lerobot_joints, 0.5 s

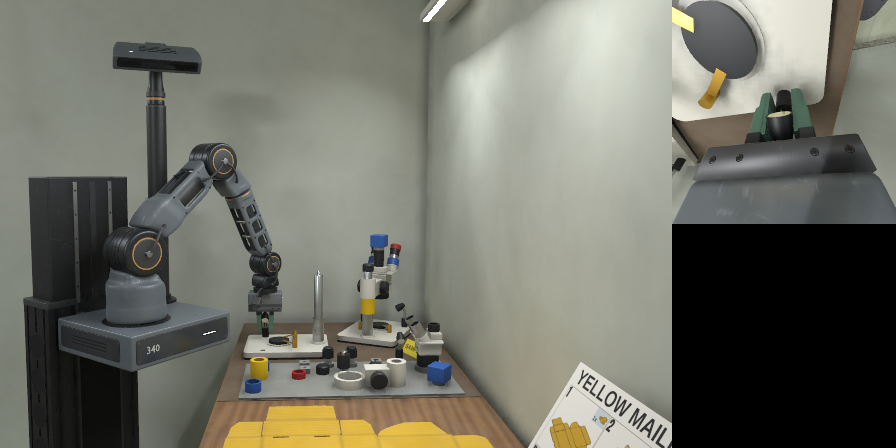R joints -82 39 115 0 26 133, 119 399 853, 0 0 -100, -78 -62 0, 20. Torso joints 546. Base. Camera 1277 -910 1306, -57 82 -9, 82 57 1
{"j1.pos": -81.5, "j2.pos": 39.5, "j3.pos": 115.0, "j4.pos": 0.4, "j5.pos": 25.7, "j6.pos": 132.8, "grip.pos": 21, "t1.pos": 546.3, "forward.pos": 0.0, "left.pos": 0.0, "turn_left.pos": 0.0}

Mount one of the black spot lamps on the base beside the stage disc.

{"j1.pos": -81.5, "j2.pos": 39.7, "j3.pos": 114.9, "j4.pos": 0.4, "j5.pos": 25.6, "j6.pos": 132.8, "grip.pos": 32, "t1.pos": 546.2, "forward.pos": 0.0, "left.pos": 0.0, "turn_left.pos": 0.0}
